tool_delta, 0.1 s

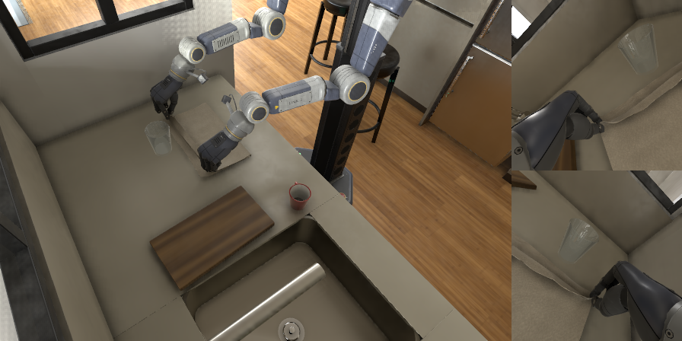R -288 807 848, -11 99 -10, -76 -15 -64, 0, tips 10 39 123, 18 45 124, 6 45 63, -10 43 56, -22 41 51. L -124 806 627, -13 99 -8, 85 15 51, 0, tips 14 -40 126, 16 -53 126, 6 -45 63, -10 -43 56, -22 -42 51. Camera 1795, 1 79 61, 100 -2 0

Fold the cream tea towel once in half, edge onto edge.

R500503509501500500500t507516494i502485492m500500500r500500500l500500500 L500495509500500500500t503476491i504522490m500500500r499500500l500500500
